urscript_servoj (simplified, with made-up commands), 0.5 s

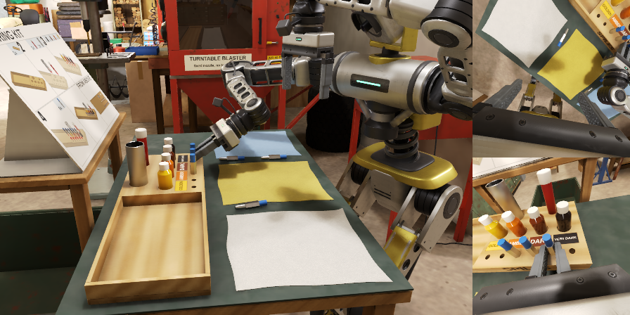R joints 79 59 -97 130 -164 87 -81, 485 -259 62, 80 -28 -53, -33 -94 0, 16. L joints 126 16 -88 95 -54 98 -98, 342 7 274, 0 0 -100, 0 -100 0, 110. Torso joints 305. Base. Camera 937 634 453, -51 -78 -37, -83 55 -1
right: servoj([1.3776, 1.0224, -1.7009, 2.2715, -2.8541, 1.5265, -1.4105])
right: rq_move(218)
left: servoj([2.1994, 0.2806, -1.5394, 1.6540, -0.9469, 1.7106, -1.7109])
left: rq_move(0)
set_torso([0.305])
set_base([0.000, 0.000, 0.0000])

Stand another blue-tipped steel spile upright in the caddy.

right: servoj([1.3750, 1.0258, -1.7016, 2.2702, -2.8566, 1.5217, -1.4106])
right: rq_move(193)
set_base([0.000, 0.000, -0.0004])
